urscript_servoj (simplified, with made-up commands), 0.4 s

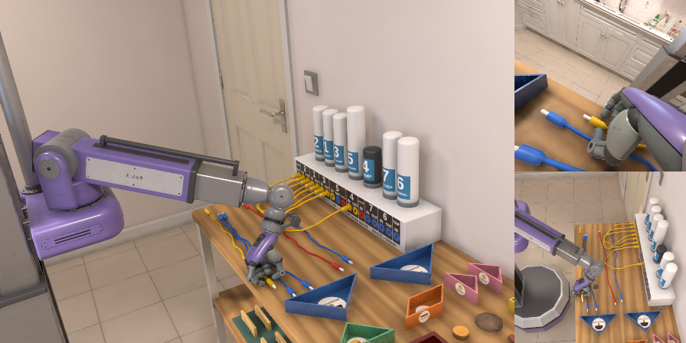R joints 32 74 104 -27 -96 158, 435 -366 -1, 10 -28 -96, -99 2 -11, 6, tips 17 30 105, 18 66 105, 6 36 87, -9 32 78, -18 32 70. Torso joints 707. Base. Camera -7 -1365 767, 38 85 -38, 89 -44 -11
servoj([0.5590, 1.2971, 0.104, -0.4728, -1.6671, 2.7541])
rq_move(237)
set_thumb([0.017, 0.030, 0.105])
set_index([0.018, 0.066, 0.105])
set_middle([0.006, 0.036, 0.087])
set_ring([-0.009, 0.032, 0.078])
set_little([-0.018, 0.032, 0.070])
set_torso([0.707])
set_base([0.000, 0.000, 0.0000])

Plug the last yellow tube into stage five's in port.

servoj([0.5588, 1.2881, 0.106, -0.4722, -1.6585, 2.7588])
rq_move(241)
set_thumb([0.018, 0.032, 0.104])
set_index([0.018, 0.065, 0.105])
set_middle([0.006, 0.036, 0.086])
set_ring([-0.009, 0.031, 0.077])
set_little([-0.018, 0.033, 0.070])
